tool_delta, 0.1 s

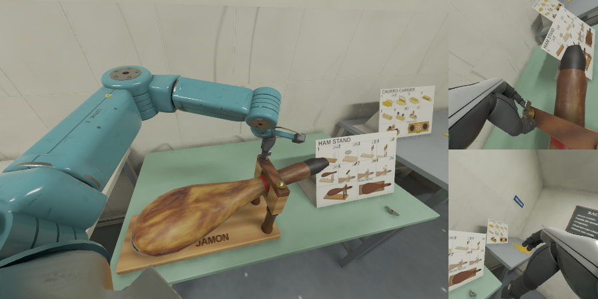R 590 234 120, 25 77 59, 72 -56 42, 90, tips 15 -6 124, 21 99 125, 4 99 125. L 136 323 397, 0 100 0, -38 0 -92, 17, tips 15 -25 124, 15 -69 125, 6 -44 74. Base. Head 33 37. Camera 619, 0 60 80, 100 0 0

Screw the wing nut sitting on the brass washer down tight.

R500500500t500500500i500500500m500500500 L500499499500500500498t500497500i500502500m500500500
